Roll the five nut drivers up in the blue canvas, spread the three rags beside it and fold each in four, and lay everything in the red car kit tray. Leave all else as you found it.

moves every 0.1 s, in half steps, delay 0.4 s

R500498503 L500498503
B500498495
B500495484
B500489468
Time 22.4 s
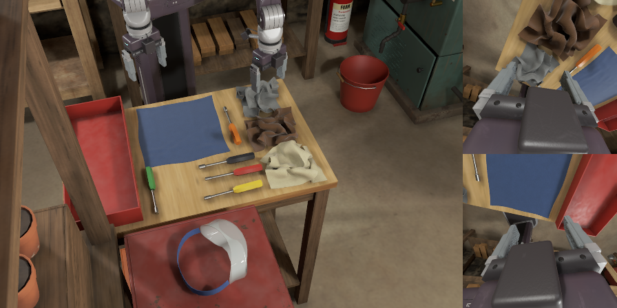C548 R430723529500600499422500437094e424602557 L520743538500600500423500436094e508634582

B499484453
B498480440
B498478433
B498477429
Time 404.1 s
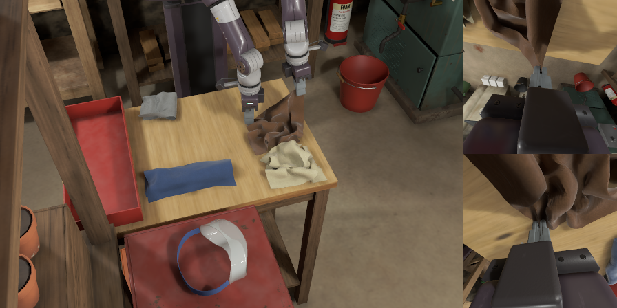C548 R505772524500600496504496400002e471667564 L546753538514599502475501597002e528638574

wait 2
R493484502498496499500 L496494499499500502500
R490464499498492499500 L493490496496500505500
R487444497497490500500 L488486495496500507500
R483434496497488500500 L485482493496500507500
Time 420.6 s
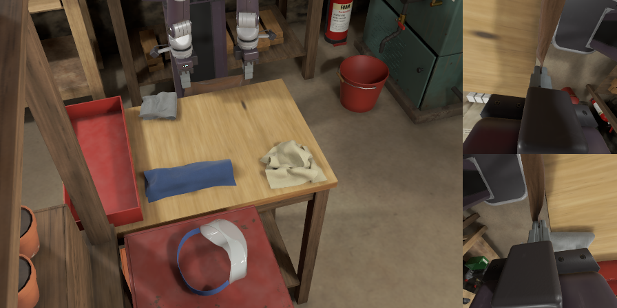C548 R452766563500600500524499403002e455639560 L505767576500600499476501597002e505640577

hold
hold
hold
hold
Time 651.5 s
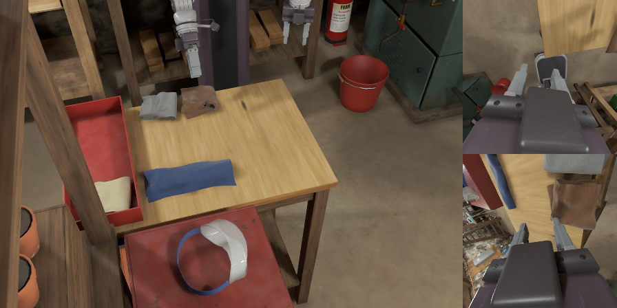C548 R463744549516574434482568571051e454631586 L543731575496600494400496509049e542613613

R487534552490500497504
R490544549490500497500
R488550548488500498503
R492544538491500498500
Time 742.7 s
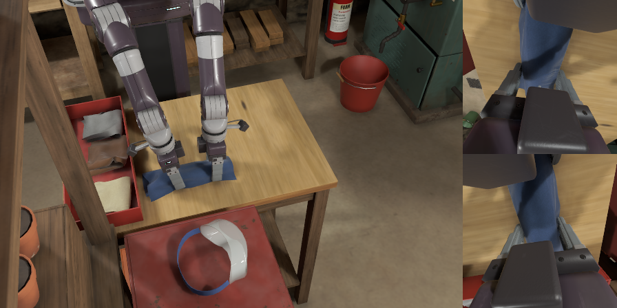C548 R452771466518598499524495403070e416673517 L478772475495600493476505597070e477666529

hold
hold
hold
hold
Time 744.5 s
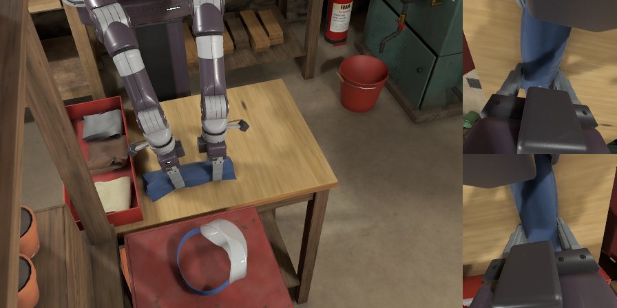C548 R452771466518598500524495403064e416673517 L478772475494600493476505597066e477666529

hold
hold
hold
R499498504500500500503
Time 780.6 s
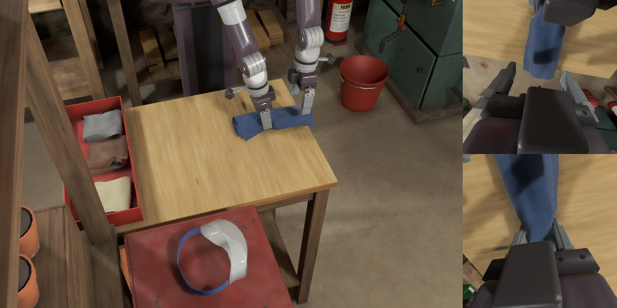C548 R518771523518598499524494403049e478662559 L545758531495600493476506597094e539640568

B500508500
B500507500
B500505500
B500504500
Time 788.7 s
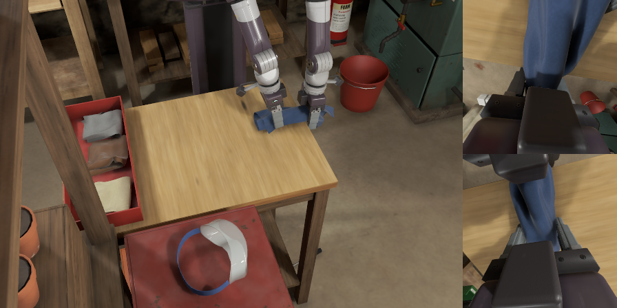C548 R526771526518598499524495403063e488661561 L554780532494600493476505597050e549661567

hold
hold
R497498500498500499497
hold
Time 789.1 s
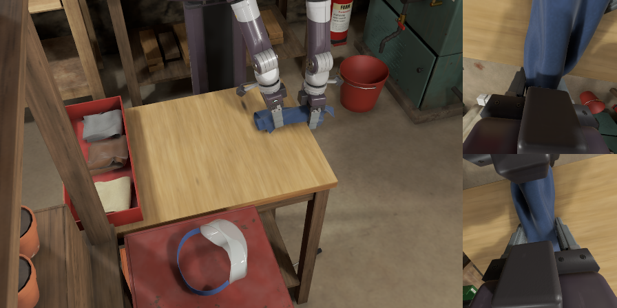C548 R526771526518598499524495403058e488661561 L554780532494600493476505597048e550661567

R497498503500500500497
hold
R499500502 L499500502500500500497
hold
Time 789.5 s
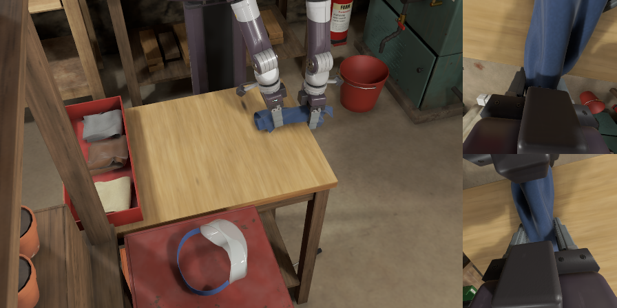C548 R526771526518598499524494403055e488661561 L554780532494600493476505597048e550661567

hold
hold
R499500502501500498497
hold
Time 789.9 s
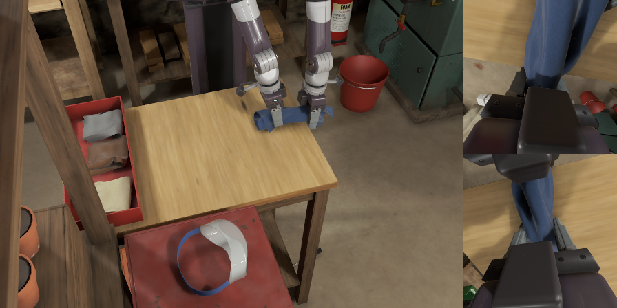C548 R526771526518598499524494403053e488661561 L554780532494600493476505597047e550661567

R499500502500500500500
L497500500
hold
R499500502500500500497 L499500502
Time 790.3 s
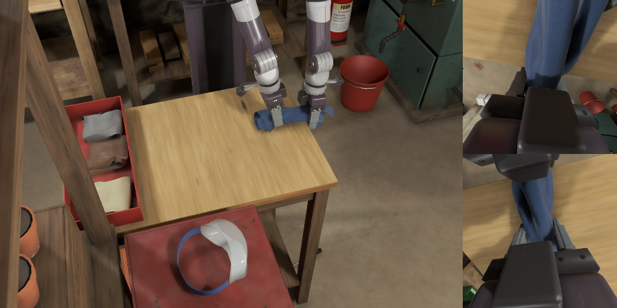C548 R526771526519598499524495403051e488661561 L554780532494600493475505597047e550661567

hold
hold
L499494502500502497500
L499488502
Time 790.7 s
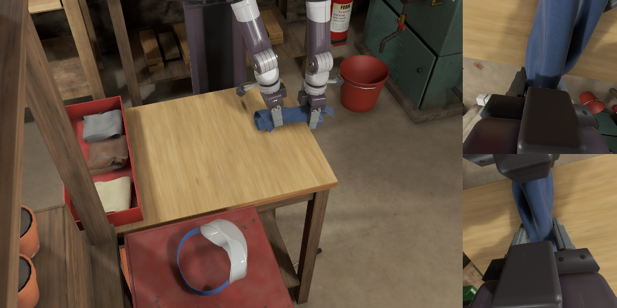C548 R526771526518598499524495403050e488661561 L554780532494600493475505597047e550661567

R499500502501500498497 L497482500501500498497
R499498502 L497480500
R497496500500500497497 L499478502500500497497
R496496502500500497500 L499478502
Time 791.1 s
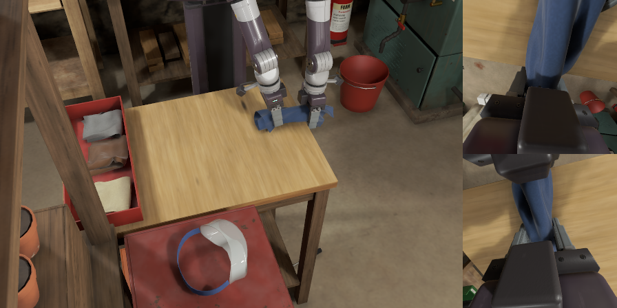C548 R526771526518598499524495403049e488661561 L554779532495600493476505597046e549661567

R497498503500500497500 L497480500500502497497
R499498502 L497486500
L499494502500500500497
hold
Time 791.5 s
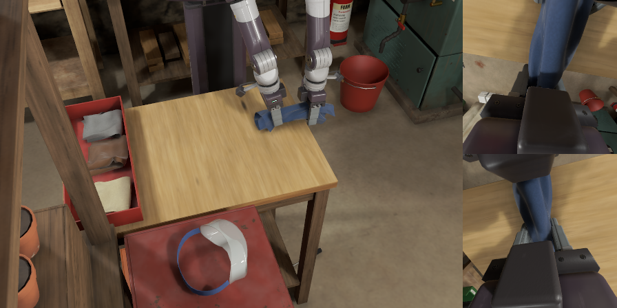C548 R526771526519598499524495403044e488661561 L554775532496600494476505597041e549657567

L499500502500500500497
hold
hold
L499498502
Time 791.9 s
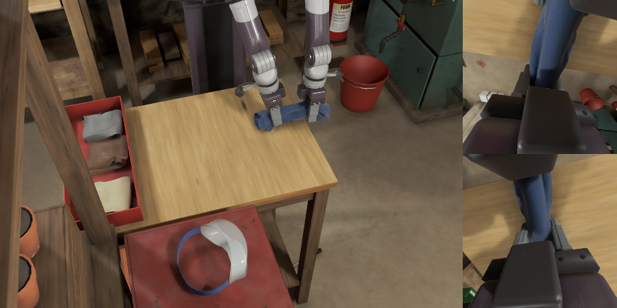C548 R526771526520598500524495403044e487661561 L554773532497600494476506597036e548655567

R499498502500500500497 L499498502500500500497
R499498502499500502508
R497500503500500503508
R499502502500500503500
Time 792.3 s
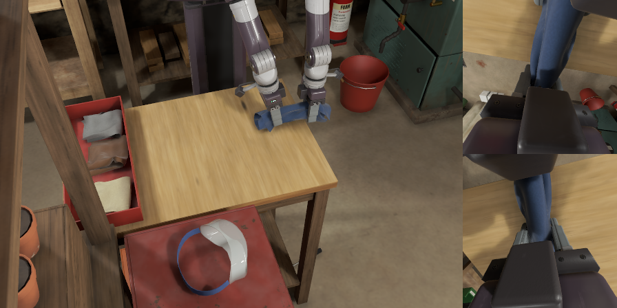C548 R526771526520598499524494403044e487660561 L554774532497600494476505597034e548655567

hold
hold
hold
hold
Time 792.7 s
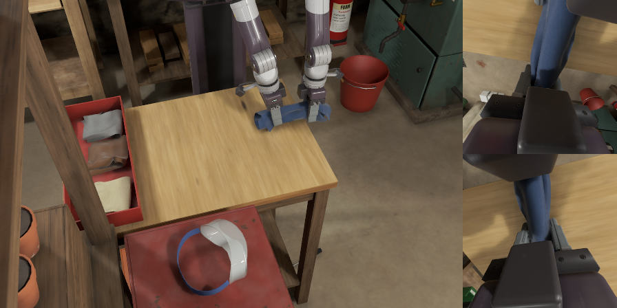C548 R526770526519598499524495403042e487660561 L554773532497600494477505597034e548655567

L499494502
L499490502503500500500
R497500503501500498508 L500490500
L498490499501498498500
R489500501501500496508 L490492499501498498500
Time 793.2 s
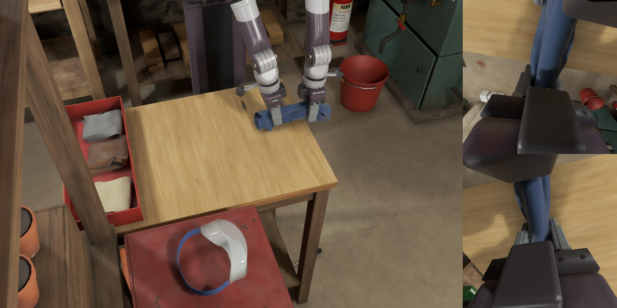C548 R526770526518598499524494403042e488661561 L554773532497600494476505597034e548655567

R480500499 L480494496
R470498495 L470496493
R461498493501500498500 L462498492
R458498491501500498497 L457498492500500500497
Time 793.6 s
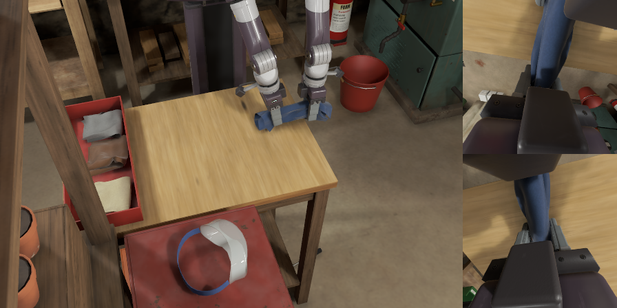C548 R526771526519598499524495403039e487661561 L554772532498600495476504597033e548654567

R454498490 L454498493
R452498491500500500497 L452500491499500502497
R451498490 L451500490
R458500491500500500497 L457500492
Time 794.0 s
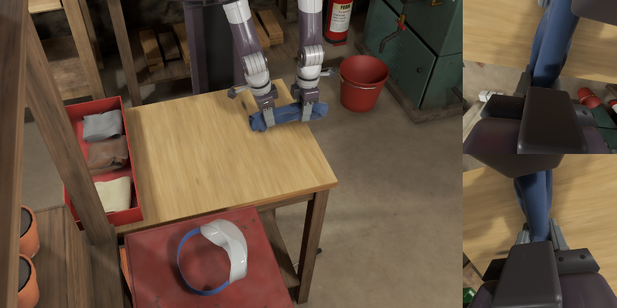C548 R519771524521598500524495403035e484659559 L547771530498600496476503597032e544653567

R468500494 L468500494
R483500499 L484500497
L494500500
L499500502
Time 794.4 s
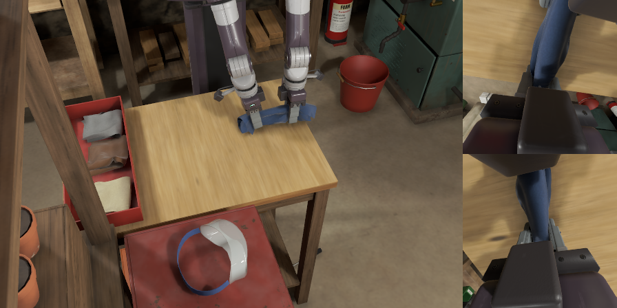C548 R509771522522598500524495403031e478658557 L537771528498600496476504597028e537654566

hold
R496500502 L497500500
R486500498 L486500498
R473498495 L473500495
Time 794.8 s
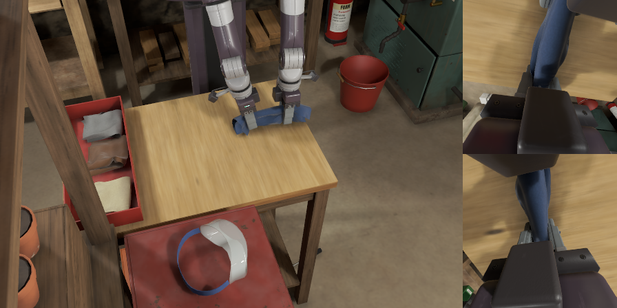C548 R506771521522598500524495403031e475657556 L534771527497600496476504597028e534654565

R460498492 L460500492
R451500490 L451500490
R447500489 L448500487
R447500489 L447500489500500500500
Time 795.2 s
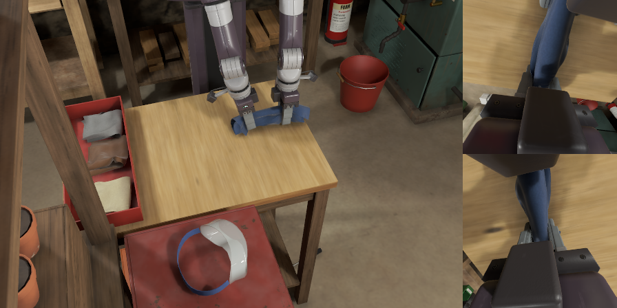C548 R505771520521598500524495403031e475657555 L532771527497600496476504597028e533654565

R448500487 L447500489
R448498487 L447500489
R447498489 L445500488
R448500490 L447500489
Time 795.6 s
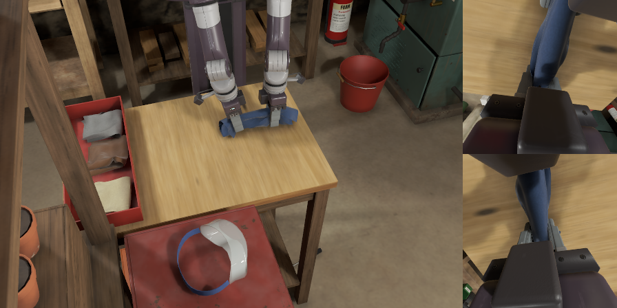C548 R494771518522598500524495403031e468656554 L522771524498600496476503597028e527656565

R457500492 L455500491
R470500495 L468500494
R484498497 L484500497
L496500499
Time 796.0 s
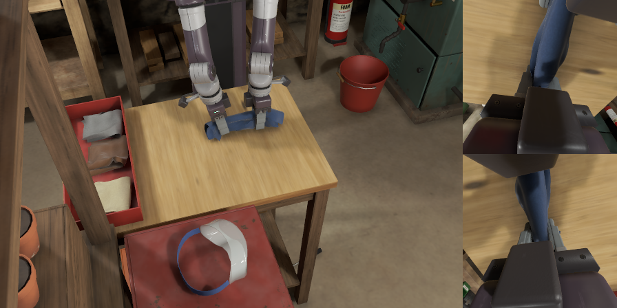C548 R483771515522598500524495403031e461656551 L511771521498600496476503597028e520658565

hold
hold
hold
hold
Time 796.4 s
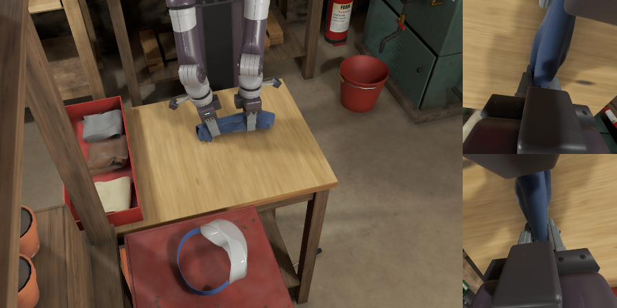C548 R477771514522598500524495403030e456656550 L505771520498600496476503597028e515660566

R503498503
hold
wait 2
L500498503
hold
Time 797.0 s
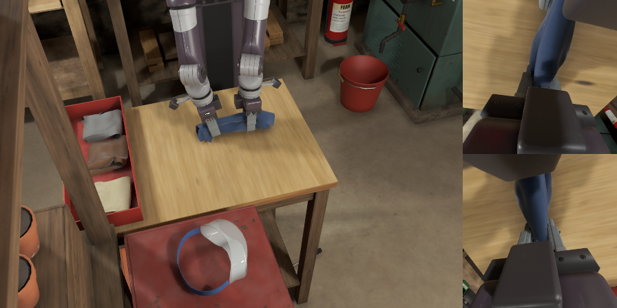C548 R477771514521598500524495403030e457656550 L505771520498600496476503597028e515660566

hold
L502498501500500500497
L500498503
hold
hold
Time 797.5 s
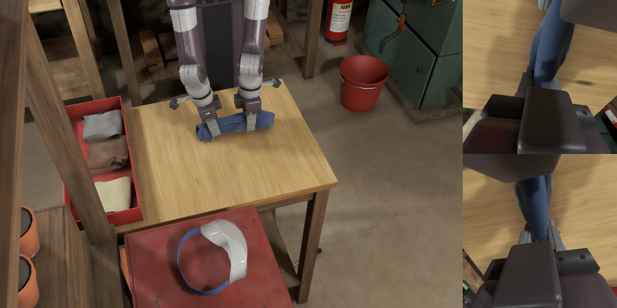C548 R477771514521598500524495403030e457656550 L505771520498600496476503597028e515660566

hold
R500498503500500500507 L502500501500500500496
L502500501500500500508
L503502500
hold
R502498501498500499508 L502500501499500502510
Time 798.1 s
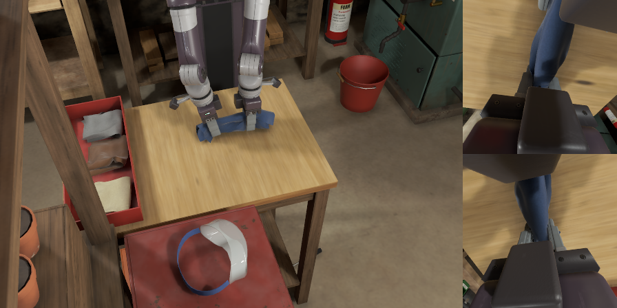C548 R477771514521598500524495403030e457656550 L505771520498600496476503597028e515660566

hold
R500498500499500502507 L500498503498500499511
hold
R500496503500500500507 L502496501500500500511
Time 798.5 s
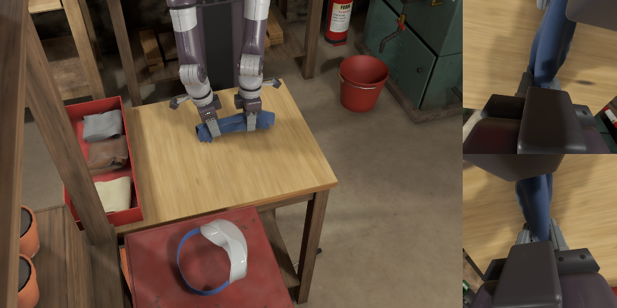C548 R477771514521598500524495403037e457656550 L505771520498600496476503597028e515661566

L502496501
R500496503500500500509 L502498501500500500508
L500496503
R502496501500500500508 L500496503500500500509
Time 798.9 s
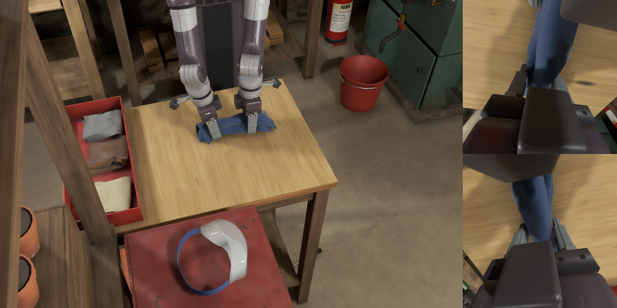C548 R477771514521598500524495403052e457656551 L505771520498600496476504597049e515660566

R500496503 L500494503
R500494503500500500508 L502494501500500500508
R502492501 L502492501
R502490501 L500490503
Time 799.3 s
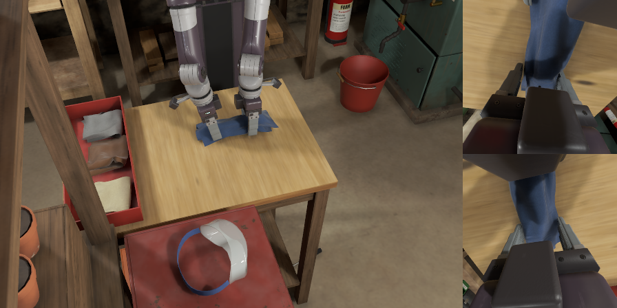C548 R477770514521598500524495403068e457656551 L505771520498600496476503597068e515660566

R500484503 L502484504499500502500
R497474503499500502504 L503474503497500503503
R493462502 L506462502497500503500
R492454501499500504500 L510454503497500503500
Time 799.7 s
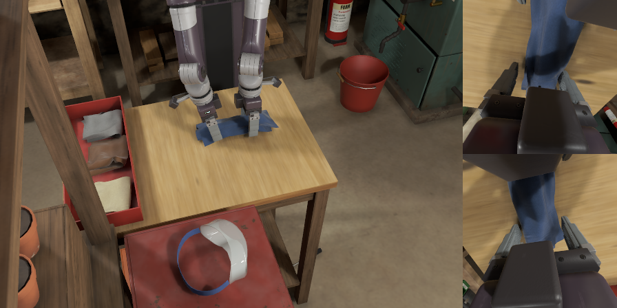C548 R477769514522598500524495403084e457655551 L505770520498600496476503597085e515659566

R490448499 L512448505497500503500
R488442498499500504500 L512440505
R480434496500500506500 L516432509
R474428496500500506500 L521426512500500500503
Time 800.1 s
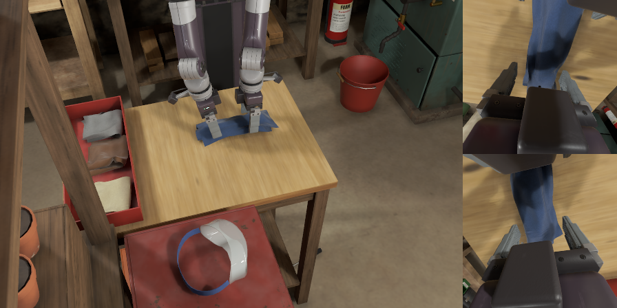C548 R477764514521598499524494403088e456650552 L505765520496600495476504597088e516654566

R471430497499500504500 L521428512
R476442498499500504500 L519440511
R486466498 L512466508
hold
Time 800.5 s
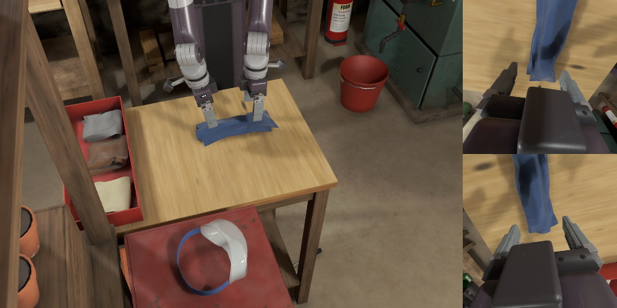C548 R473752513518598499524494403088e455640554 L508753521495600493476505597088e519642569

hold
hold
hold
hold
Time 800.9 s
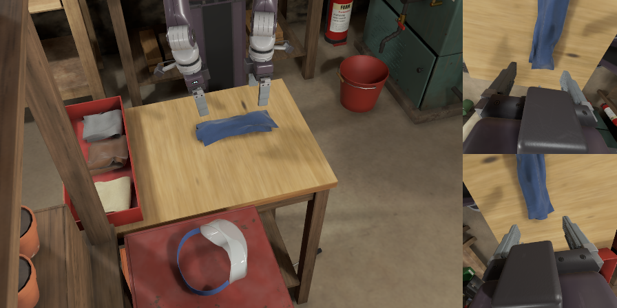C548 R468741512515599498524494403088e452630557 L512741523495600493476506597091e521632572

hold
hold
L502498501
L503498503
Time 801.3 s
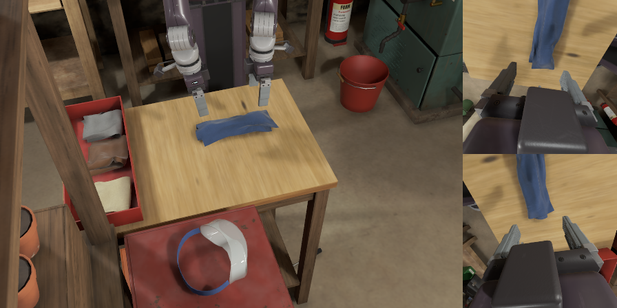C548 R468741512515599498524495403088e452630557 L512741522495600493476505597091e521632572

hold
hold
hold
B500503501
B501510503
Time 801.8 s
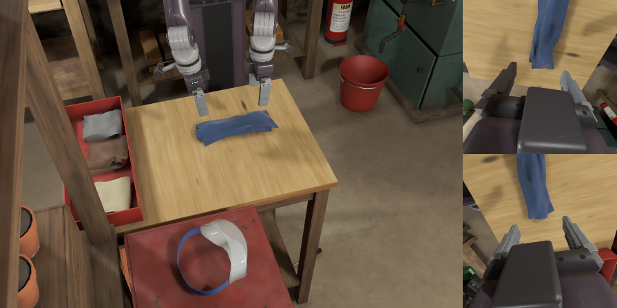C548 R468741512515599498524495403088e452631557 L512741523495600493476505597091e521632572

B502519507
B503530511
B504539514
B504547517
B505554520
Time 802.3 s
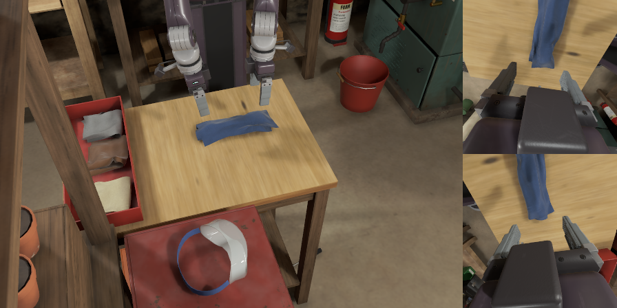C548 R470741512515599498524495403088e454631557 L513741523495600493476505597091e523632573

B505560522
B505565523
B505567524
B506569525
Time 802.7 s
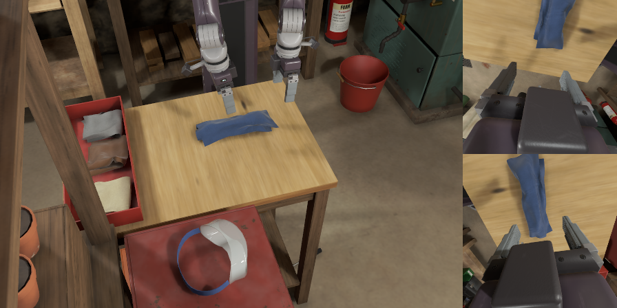C548 R491741514515599499528495404088e473630558 L535741527495600493472505596091e542632577

B506569525
B506567524
B506565523
B505562522
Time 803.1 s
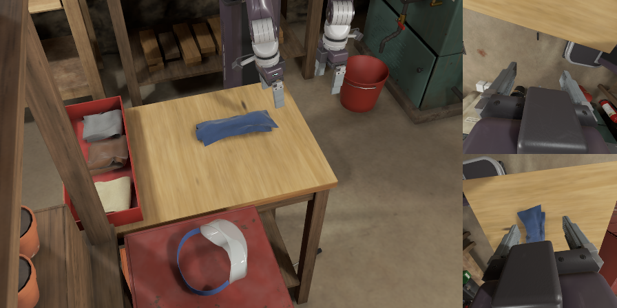C548 R527741520515599500535495406088e506630563 L569741536496600493465505594091e573632586

B504555520
B504548518
B504540515
B503532511
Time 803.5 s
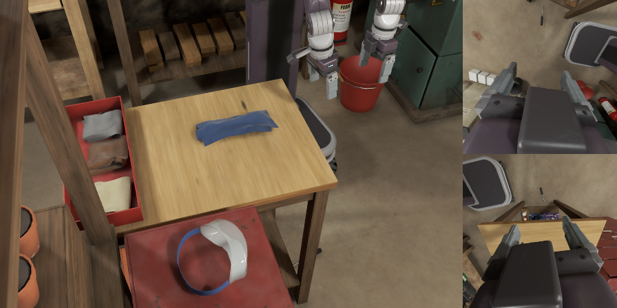C548 R565741529515599501541495409088e541630570 L606741547496600493458505591091e606632598

B502522508
B501513505
hold
hold
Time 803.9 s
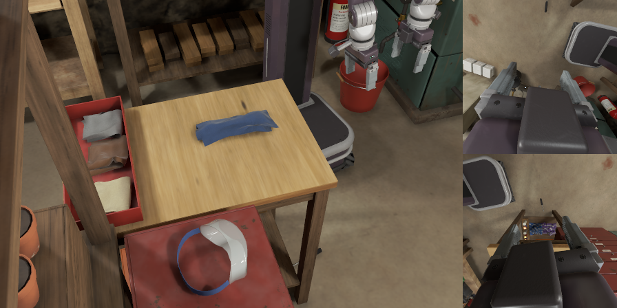C548 R593741537514599502546495411088e566630577 L633741558496600492454505588091e630632608

hold
hold
hold
hold
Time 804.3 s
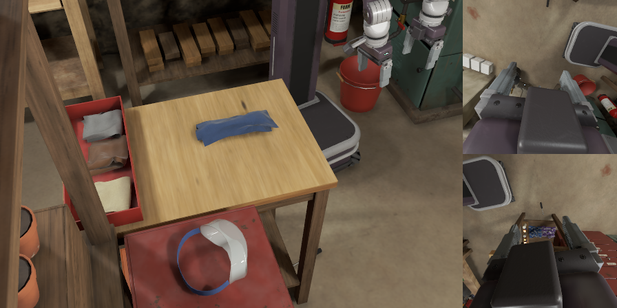C548 R601741540514599502548495412088e573630579 L641741562496600492452505588091e637632612

hold
hold
hold
R500500503 L500502503
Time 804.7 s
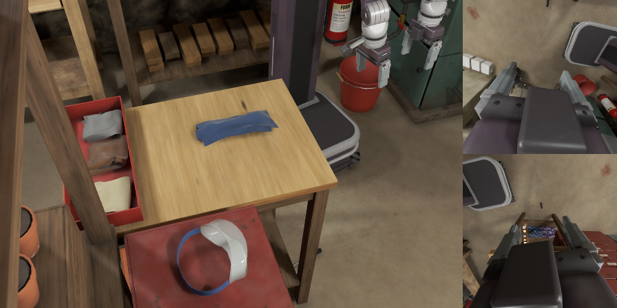C548 R600741540515599502548495412088e573631579 L640741561497600492452505588091e636632611

R500506503e501510498 L500506503e501512498
R500514503e501518498 L500514503e500518500
R500520503e500526500 L500520503e500524500
R500526503e500530500 L500526503e501530498
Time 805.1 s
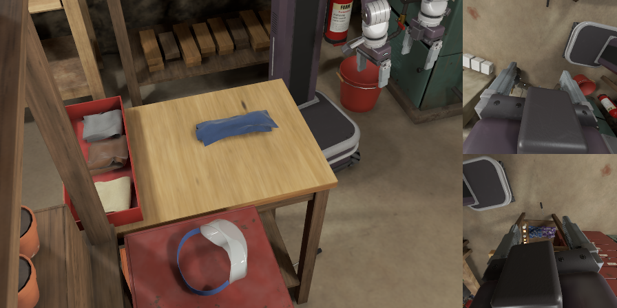C548 R600741540515599502548495412088e573631579 L640741561497600492452505588091e636632611

R499532502e501538498 L500532503e501538498
R500538500e501542498 L500538500e501542498
R502544501e503546497 L502544501e500546497
R500550503e504550495 L500550503e501550496
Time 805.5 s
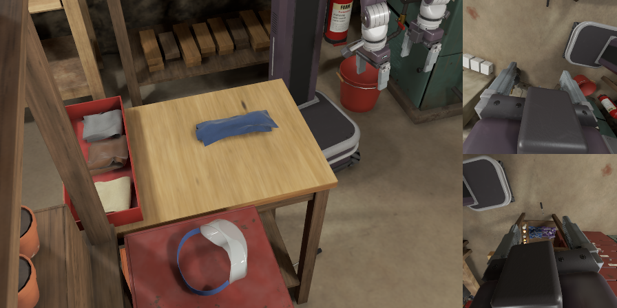C548 R600744540515599502547495412088e573634579 L640744561497600492452505588091e636635611

R500546503e503548497 L500546503e500548497
R500542503e501546498 L499542502e501546498
R500536503e500542500 L500538503e500542500
R500538503e500542500 L500538503e500542500
